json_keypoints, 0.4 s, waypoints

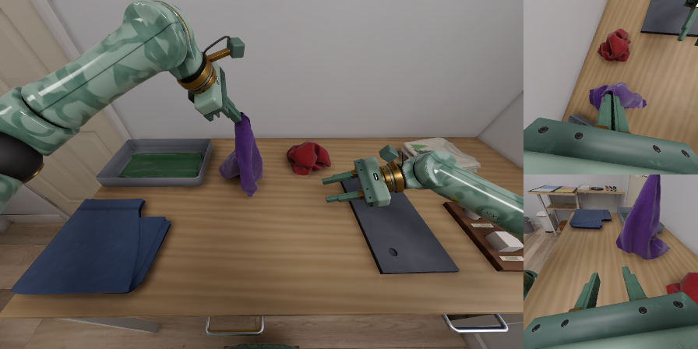R 479 -176 151, 11 89 -44, 97 0 25, 40. L 598 65 295, 42 -39 -82, -91 -14 -40, 2. Base. Head 0 46. Camera 180 0 516, 70 0 -72, 0 -100 0
{"right": {"points": [465.6, -283.0, 203.2, 449.6, -176.1, 143.0, 508.0, -175.9, 158.2]}, "left": {"points": [547.8, 111.3, 393.6, 587.9, 63.3, 290.6, 608.1, 66.3, 299.4]}, "base": [0.0, 0.0, 0.000], "head": [-0.001, 0.800]}

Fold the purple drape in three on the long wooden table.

{"right": {"points": [465.6, -283.0, 203.2, 449.6, -176.1, 142.9, 508.1, -175.9, 158.1]}, "left": {"points": [499.1, 97.5, 447.6, 541.7, 46.4, 347.2, 559.3, 46.5, 356.6]}, "base": [0.0, -0.1, 0.000]}
